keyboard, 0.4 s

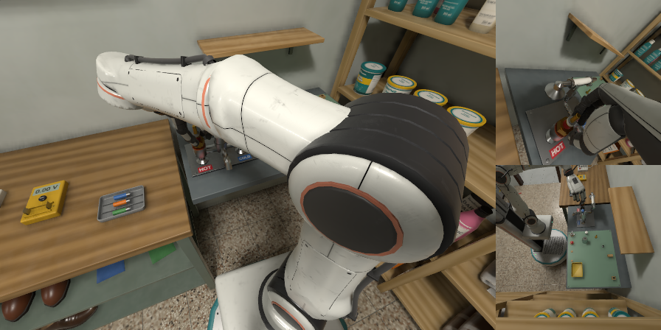R -151 423 492, 4 100 5, 58 -7 81, 23, tips 22 44 176, 34 88 178, 9 89 178, -14 57 94, -30 56 84. Base. Head -17 49. Camera 1416, 0 75 66, 100 0 0

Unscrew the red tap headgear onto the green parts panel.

> a22 w25 x1 B 0 0 -0.1
